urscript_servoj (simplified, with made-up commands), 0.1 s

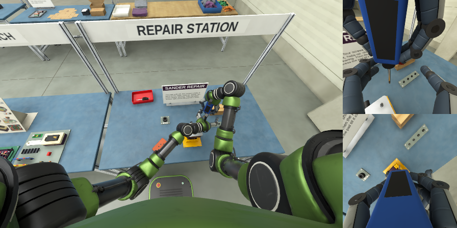R joints 14 13 117 38 -107 132, 520 -267 299, 0 0 -100, -61 -79 0, 35, tips 0 -27 144, 12 25 146, -12 25 146. L joints -47 8 90 54 -39 47, 499 -281 260, 75 -57 -34, -60 -80 1, 89, tips 0 54 146, 12 -52 147, -12 -53 147. Torso joints 813. Base. Head -4 58. Camera 103 -7 944, 53 -4 -85, -7 -100 0
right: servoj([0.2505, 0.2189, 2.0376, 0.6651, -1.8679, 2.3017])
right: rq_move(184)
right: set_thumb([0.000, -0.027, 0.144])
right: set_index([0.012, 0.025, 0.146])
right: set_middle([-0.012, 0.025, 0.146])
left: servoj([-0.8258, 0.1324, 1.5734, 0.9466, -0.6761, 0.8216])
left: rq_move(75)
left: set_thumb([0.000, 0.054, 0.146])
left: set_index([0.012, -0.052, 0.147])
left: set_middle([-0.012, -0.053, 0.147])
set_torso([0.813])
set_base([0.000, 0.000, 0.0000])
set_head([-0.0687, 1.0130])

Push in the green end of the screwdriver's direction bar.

right: servoj([0.2501, 0.2196, 2.0396, 0.6660, -1.8690, 2.3035])
right: rq_move(215)
right: set_thumb([0.000, 0.015, 0.121])
right: set_index([0.012, -0.007, 0.132])
right: set_middle([-0.012, -0.006, 0.133])
left: servoj([-0.7947, 0.1191, 1.5928, 0.9665, -0.7048, 0.8011])
left: rq_move(76)
left: set_index([0.012, -0.050, 0.147])
set_head([-0.0697, 1.0133])
